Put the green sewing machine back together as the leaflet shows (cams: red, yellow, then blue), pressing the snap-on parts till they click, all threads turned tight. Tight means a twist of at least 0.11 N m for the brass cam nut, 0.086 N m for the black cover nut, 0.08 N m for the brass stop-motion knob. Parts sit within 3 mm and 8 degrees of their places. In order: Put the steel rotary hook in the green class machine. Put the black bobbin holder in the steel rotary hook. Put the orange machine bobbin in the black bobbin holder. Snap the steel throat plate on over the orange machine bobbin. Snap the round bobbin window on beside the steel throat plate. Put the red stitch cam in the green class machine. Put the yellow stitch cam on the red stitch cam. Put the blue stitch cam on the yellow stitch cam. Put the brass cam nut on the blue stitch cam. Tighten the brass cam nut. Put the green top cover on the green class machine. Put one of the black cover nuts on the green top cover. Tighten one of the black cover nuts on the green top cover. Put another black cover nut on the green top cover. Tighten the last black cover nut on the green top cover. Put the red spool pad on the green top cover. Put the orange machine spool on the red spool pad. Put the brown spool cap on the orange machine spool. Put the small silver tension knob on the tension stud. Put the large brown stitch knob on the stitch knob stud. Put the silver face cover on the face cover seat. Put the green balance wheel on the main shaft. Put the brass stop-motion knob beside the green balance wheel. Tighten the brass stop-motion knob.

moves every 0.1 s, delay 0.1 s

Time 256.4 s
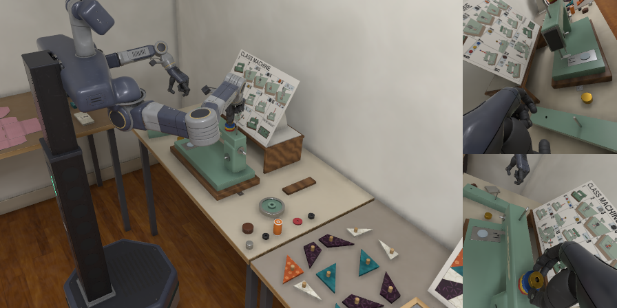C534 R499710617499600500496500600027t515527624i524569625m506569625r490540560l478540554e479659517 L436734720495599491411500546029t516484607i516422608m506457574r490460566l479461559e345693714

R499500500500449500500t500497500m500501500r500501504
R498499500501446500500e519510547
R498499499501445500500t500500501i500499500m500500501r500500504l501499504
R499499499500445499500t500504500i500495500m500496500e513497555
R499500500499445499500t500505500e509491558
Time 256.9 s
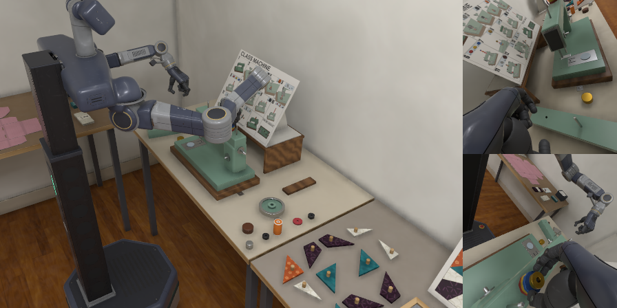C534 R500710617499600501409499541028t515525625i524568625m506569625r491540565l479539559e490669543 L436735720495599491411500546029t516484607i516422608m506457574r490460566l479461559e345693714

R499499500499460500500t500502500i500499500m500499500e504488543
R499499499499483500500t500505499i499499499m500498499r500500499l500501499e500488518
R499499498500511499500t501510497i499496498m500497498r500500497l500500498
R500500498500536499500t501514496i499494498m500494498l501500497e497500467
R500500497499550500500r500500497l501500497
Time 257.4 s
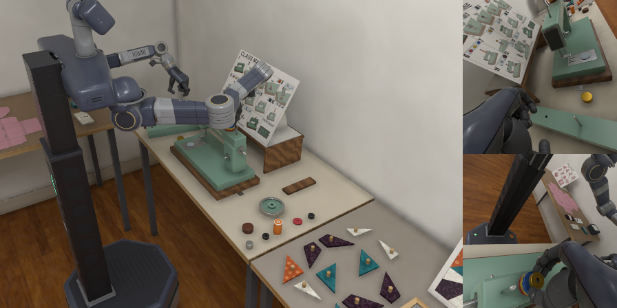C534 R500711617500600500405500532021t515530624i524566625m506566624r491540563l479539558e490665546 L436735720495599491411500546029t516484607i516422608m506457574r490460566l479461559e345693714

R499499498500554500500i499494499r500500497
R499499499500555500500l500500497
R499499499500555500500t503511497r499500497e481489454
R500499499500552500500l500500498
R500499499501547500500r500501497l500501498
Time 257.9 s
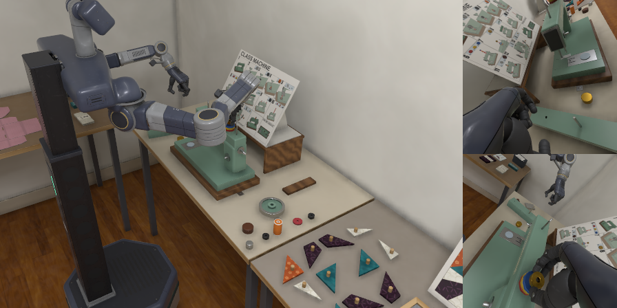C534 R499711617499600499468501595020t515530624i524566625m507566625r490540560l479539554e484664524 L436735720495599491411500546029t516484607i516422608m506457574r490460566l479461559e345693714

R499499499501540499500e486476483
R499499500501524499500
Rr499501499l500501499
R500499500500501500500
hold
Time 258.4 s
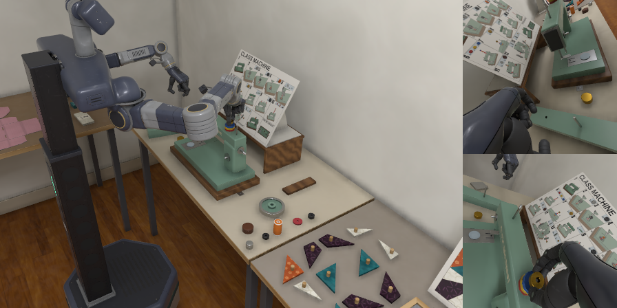C534 R499711617499600500515500599021t516530624i524565625m507565624r490541557l478541552e478655516 L436734720495599491411500546029t516484607i516422608m506457574r490460566l479461559e345693714

Rt501509498i499495499m500497499r500501499
R499499499500501500500t500503500i500498500m500499500r501500500
R500499499t500499500i500501500m500501500
Rt500498500i500502500m500502500r500499500
R499499499500496500500t500497500i500504500m500504500e503509502
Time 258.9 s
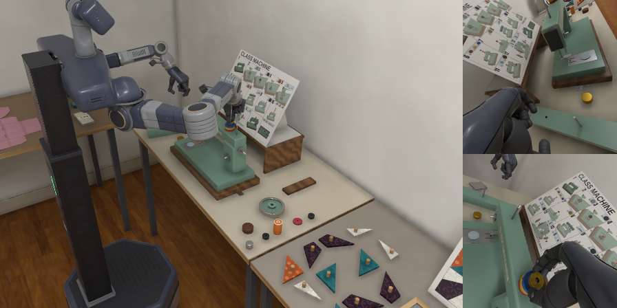C534 R500710617499600500516500599023t516528624i524567625m507566625r491541557l478541552e478654516 L436735720495599491411500546029t516484607i516422608m506457574r490460566l479461559e345693714

R499499499500479500500e509528506
R499500499500462500500t500498500m500502500r500500501l500499501
R500501499500452500500t500498500m500501500r500500502l501498503
R500500500500447500500t500498500r500501505l500499505e520520540
R499500500500446500500r500499504
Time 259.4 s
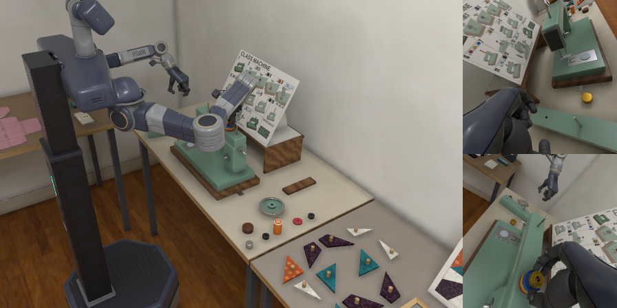C534 R500711617499600500458500591030t515525624i524570625m507569625r490541558l479539554e483668522 L436734720495599491411500546029t516484607i516422608m506457574r490460566l479461559e345693714

R498499500500445500500t500502500i500498500m500499501r500500507l500500505e517501553
R498499500500445500500t500505500i500494500m500496501
R499499500500446499500e508489555
R499499499500462500500t500502500i500498500m500498500e503484538
Rt500505499i499498499m500498499r500500499l500500499
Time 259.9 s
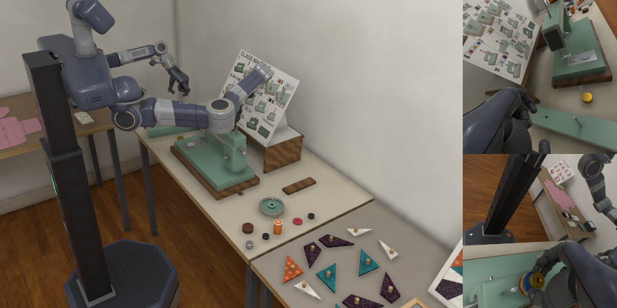C534 R499710617499600501401499513023t515528625i524566626m507567626r490541566l479539559e491668549 L436734720495599491411500546029t516484607i516422608m506457574r490460566l479461559e345693714

R499499498499514499500t500511497i499495498m499496498r500500497l501500497e499496489
R500500498499538499500t501514496i499494498m499494497
R499500497500551500500r500500497
R499499498500554500500i499493498m500494498r500500497l501500498e488505448
R500499499500555500500l500500498e484495450
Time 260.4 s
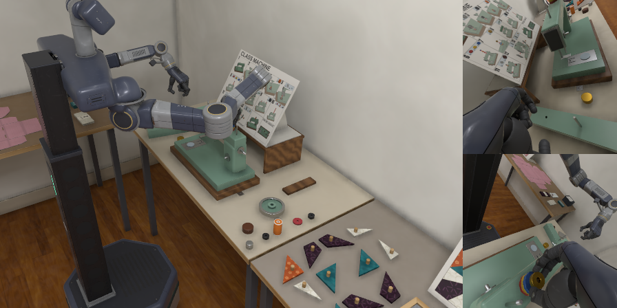C534 R499711617499600500420500561020t514530624i524565625m506566625r490540563l479539557e489667540 L436734720495599491411500546029t516484607i516422608m506457574r490460566l479461559e345693714

R500499499500555500500r500500497l500500498
R499499499500551500500r500500497l500500498e481480464
R500499499500545499500
R500499499501539499500t501509498i499495499m500496499l500500499
R500499499501524500500t500503500i500498500m500499500r500500501e493486493
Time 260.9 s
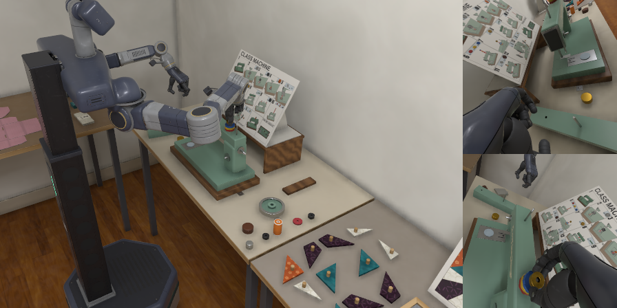C534 R499711617499600499502501600020t515530624i524565625m506565625r491540559l479539553e480659518 L436735720495599491411500546029t516484607i516422608m506457574r490460566l479461559e345693714

R500499499500509500500t500499500i500501500m500501500l500500501e500502499
Rt500498500i500502500m500502500
R500499499500496500500t500497500i500503500m500504500
R499499499500479500500i500503500
R499500499500463500500t500498500m500502500e513531514
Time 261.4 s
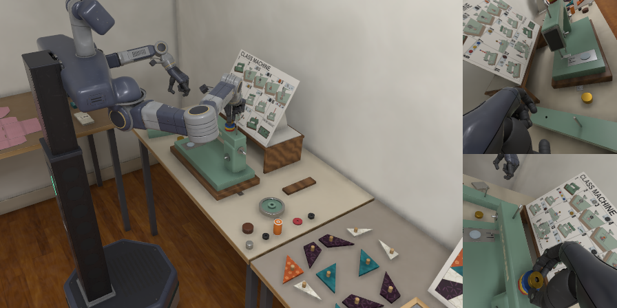C534 R500710617499600499503501600027t515526624i524569625m506569625r491540560l479539554e479660517 L436734720495599491411500546029t516484607i516422608m506457574r490460566l479461559e345693714

R499500500501454500500t500498500i500501500r500500501l500500501
R499500500501448500500t500498500r500500503l500500503e519520538 Le500500500
R499500500500446500500t500498500i499500500m500501500r500500504
R499499500500446500500r499501503l500500503e518503553
R498499500500459500500r499500502e510493541
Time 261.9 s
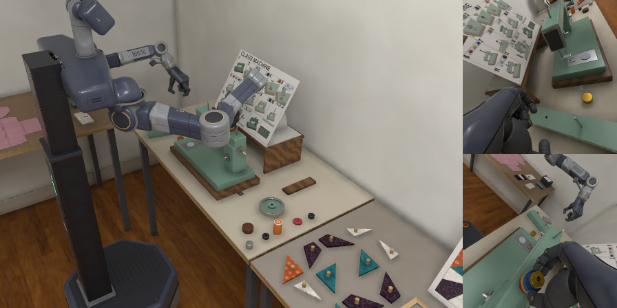C534 R500711617499600500426499568030t515524624i524570625m506570625r491540563l479539557e487669532 L436735720495599491411500546029t516484607i516422608m506457574r490460566l479461559e345693714

R498499499500482500500r500500502l500500502e504485519
R499499498499496499500r500500502e500483505
R500499498500491499500t500505500i500495500m500495500e501484511
R500500499500470500500r500500501e504489534
R500500500500462500500i500495500m500495500
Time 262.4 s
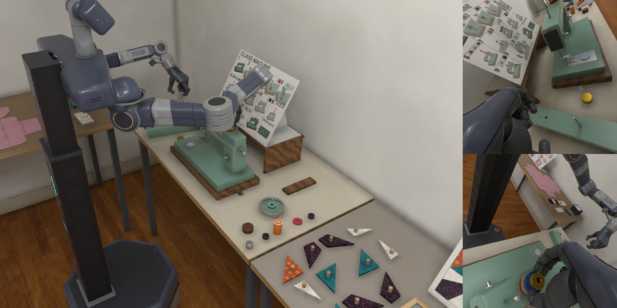C534 R500710617499600501404499526025t515527624i524567625m506568625r490541566l478539559e490662547 L436734720495599491411500546029t516484607i516422608m506457574r490460566l479461559e345693714

R499500501500478500500i500500499m500499500
R499500499499503500500t501505499i500498499m500498499r500500498l501500499
R499500497499529500500t501508498i499496499r500500497l501500497e498500475
R499499497500546499500t501504499i499498500m500499499
R499499497500553499500t501506498i499496499m500497499r500500497
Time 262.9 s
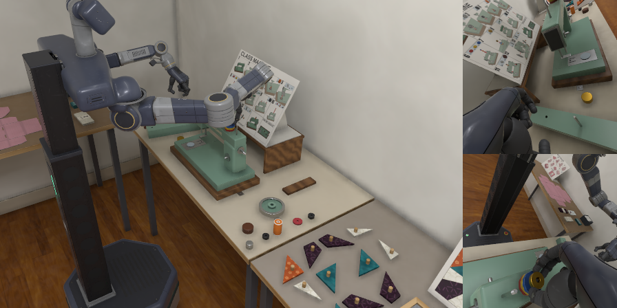C534 R500711617499600499407500536022t514529624i524566625m506566625r490540564l479539557e490662548 L436735720495599491411500546029t516484607i516422608m506457574r490460566l479461559e345693714

R499499498500555500500t502507498i500495499m500495499r500500497l501500498e485497449
R500499499501556500500t502508498i500494499m500494498l501501498e481487453
R500499499501553500500t502510498i499494499r500500497l500501498
R499499499501547500500t501511497i499493498m500494498l500500498e482484471
R499499499501543500500l500500498e487492481
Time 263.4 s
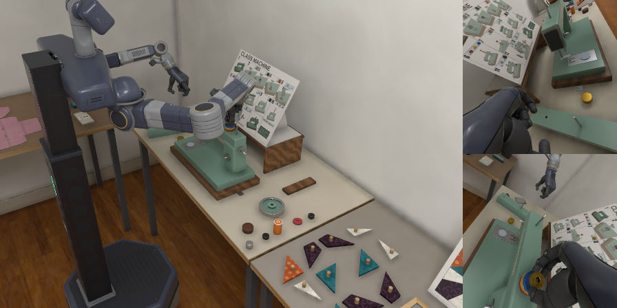C534 R499711617499600499480501598020t515530624i524566625m506565625r490540560l479540554e482657522 L436734720495599491411500546029t516484607i516422608m506457574r490460566l479461559e345693714

R500499499501531500500t500505499i500497499m500497499l500500499e492495489
R500499500501514500500t500499500i500501500m500501500r500500501l500500501
Rt500498500i500502500m500502500
Rt500497500i500503500m500503500
R499499499500487499500t500497500i500503500m500504500e506520503
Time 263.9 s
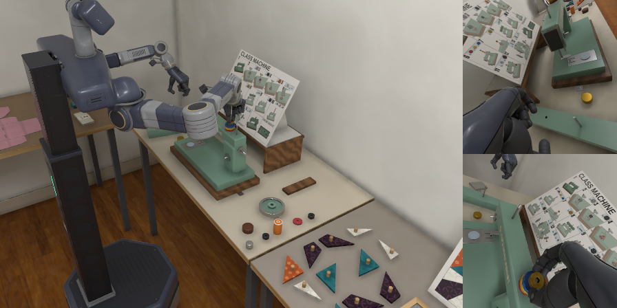C534 R500711617499600500516500599025t515527624i524568625m506567625r490540560l479540554e478654516 L436735720495599491411500546029t516484607i516422608m506457574r490460566l479461559e345693714

R499499499500467499500i500503500m500502500
R500500499500455500500t500498500m500502500r500500502l500500502
R500500499500449500500i499501500r500501503e520524536 Le501500500
R499500500500446500500t500498500r500501503
R498500500500445500500r499500503l500500502e519505552
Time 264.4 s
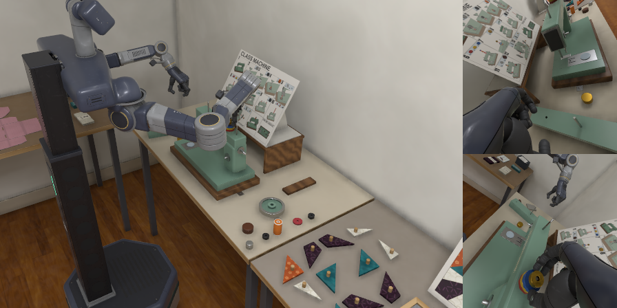C534 R500711617500600500438500579031t515524624i524570625m506570625r491541563l478540556e486669530 L436734720495599491411500546029t516484607i516422608m506457574r490460566l479461559e345693714

R497499500500454501500e513495547 Le500500500
R498499499500475500500r500500502l500500502e507488528
Re502486509
R499499498499496500500t500503500i500496500m500496500r500500501l501499502e500484506
R499499498500477500500t500504500e503484526
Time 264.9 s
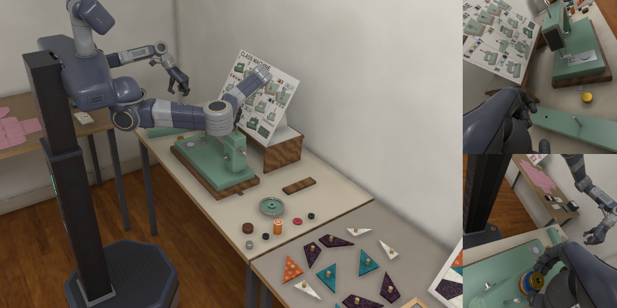C534 R499710617499600500410499544031t515524624i524570625m506570625r490541566l478540559e490664542 L436734720495599491411500546029t516484607i516422608m506457574r490460566l479461559e345692714

R500500499500460500500i500496500m500496500
R500499501500471500500t500504500i500497500m500501500
R499500500499494500500t500501500i500499500m500499500
R499500498499522500500t500505499i500498499m500497499r500500498l500501498e498498481
R499500497500543499500i499497499r500500497l501500497
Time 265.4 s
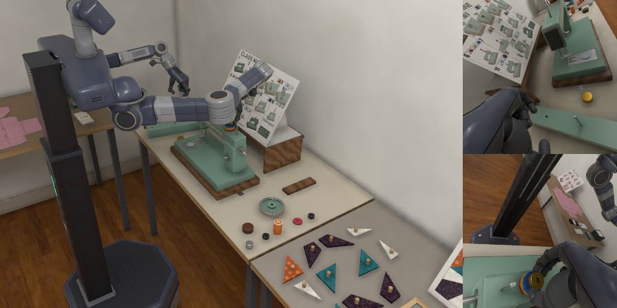C534 R499711618499600500402499521024t515528624i524566625m506567625r490540566l479539559e490662549 L436735721495599491411500546029t516484607i516422608m506457574r490460566l479461559e345693714

R500500497500553499500i499498499
R500499498500555500500t502505499i499497499m500497499r500500497l501500497
R500499499500555500500t503506498i500496499r500500497e482492451
R500499499501554500500t502507498i500495499m500495498l500500498e479478458
R499499499501550500500t501508498i499494499r500500497l500500498e480479467
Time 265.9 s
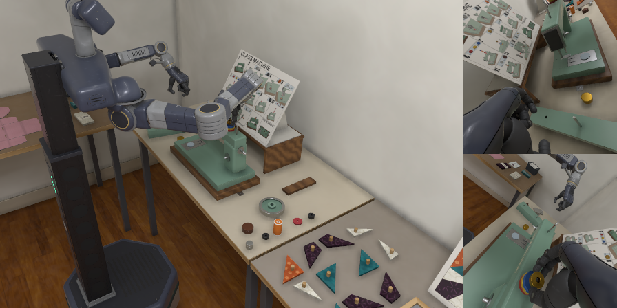C534 R500711617500600499457501590022t515529624i524567625m506566625r490540561l479539555e485661527 L436735720495599491411500546029t516484607i516422608m506457574r490460566l479461559e345693714

R499499499501544500500t501510497i499493498m500495498l500500498e485490477
R499499499501535500500r500501497l500501498e491497486
R500498499501519500500t501511497i499493498m500494498l500501498
Rt501509498i499494499m500495499r500501498
Rt500506499i499495499m500496499r500501498l500501499
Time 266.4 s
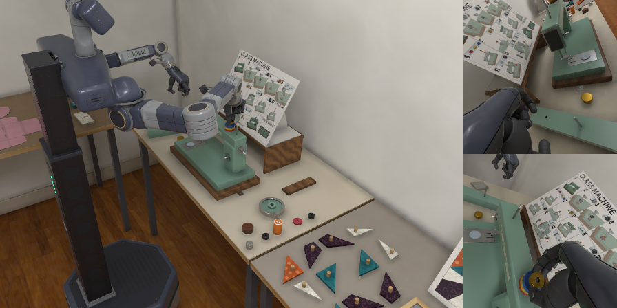C534 R499711617499600500516500599021t516530623i524566625m506565624r490541558l479540552e478654516 L436734720495599491411500546029t516484607i516422608m506457574r490460566l479461559e345693714

Rl500501499
R499499499t500504499i499497499m500498499r500501500
Rt500501500i500499500m500499500r500500501l500499500
R500499499500501500500t500499500i500501500m500501500r500499501l500499501
Rt500498500i500503500m500503500
R499499499500492500500t500498500e504514501
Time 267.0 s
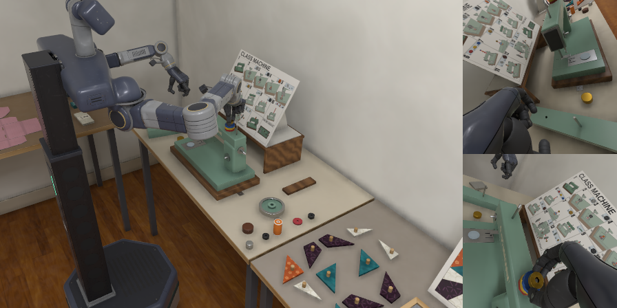C534 R500711617499600500516500599024t516528624i524567625m507566625r490541557l478540552e478654516 L436735720495599491411500546029t516484607i516422608m506457574r490460566l479461559e345693714

R499500499500473500500
R499501499500458500500t500498500m500502500r500500502l501500501
R500500500500450500500t500498500i500501500r500498503l501498503e519528532 Le502501500
R499500500500447500500r500500502
R498499500500445500500m500501500r500500502e519508549
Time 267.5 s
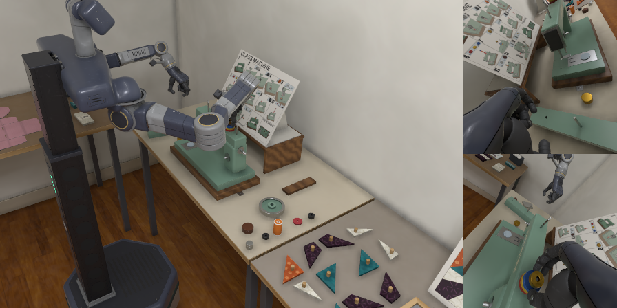C534 R500711617500600500452500588029t515525624i524570625m507569625r490540560l479539554e484667524 L436734720495599491411500546029t516484607i516422608m506457574r490460566l479461559e345693714

R498499500500449500500t500499500r500500502l500500502e515498550
R499499500500468500500e507490533
Rr500500502e502487512
R499499498500498500500t500501500i500499500m500499500r500501504l500501504e500483504
R499499498500484500500t500504500i500496500m500496500e502482519
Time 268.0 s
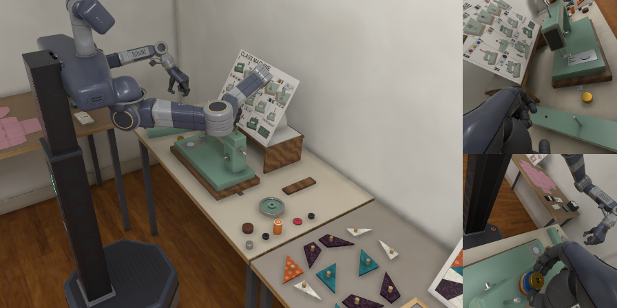C534 R499711617499600500411499545031t515524624i524570625m507570625r491540563l478539556e490666542 L436735720495599491411500546029t516484607i516422608m506457574r490460566l479461559e345693714

R500499499500462499500
R500500500500466500500i500496500m500496500
R499501500t500499500i499500500m500499500
R499500498500514500500t500504499i499498499m500498499r500500499l501500499e499498488
R499500497500538499500t501510497i499496498m499496498r499500497l501500497
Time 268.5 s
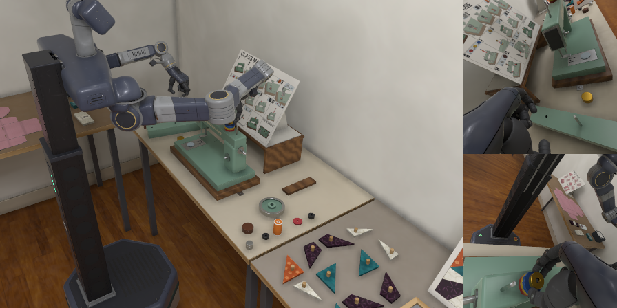C534 R499711618499600500401499510024t515527624i524567625m507566625r491541566l478539560e491663553 L436735721495599491411500546029t516484607i516422608m506457574r490460566l479461559e345693714

R499499497499550499500t501512497i499494498
R500499498500554500500m500495498r500500497
R500499499501556500500r500500497l501500498e483494449
R499499499501556500500i499493499m500494498l501500498e479481454
R499499499500551500500r500500497l500500498
